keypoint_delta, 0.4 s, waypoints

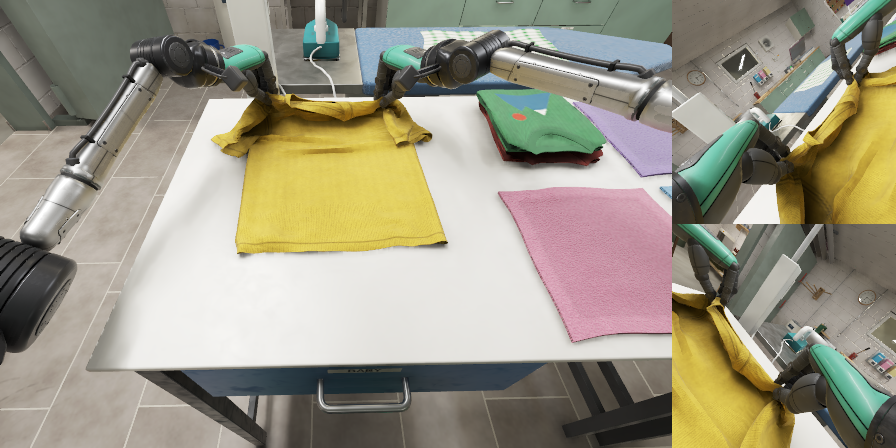R 91 321 597, -22 91 35, -47 -41 78, 0, tips 16 37 125, 21 52 126, 3 49 127, -12 47 121, -27 49 110. L -133 320 598, 22 91 36, -47 42 -78, 0, tips 16 -42 125, 22 -54 127, 2 -47 125, -13 -47 122, -27 -49 110. Base. Head 0 42. Camera 1282, 0 76 65, 100 0 0

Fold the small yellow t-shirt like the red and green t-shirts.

R501522520501499506502498506t505540478i497476488m503486492r500500500l500500500 L498522520502497506500496506t505460477i497525488m503511494l500500500 B500500500
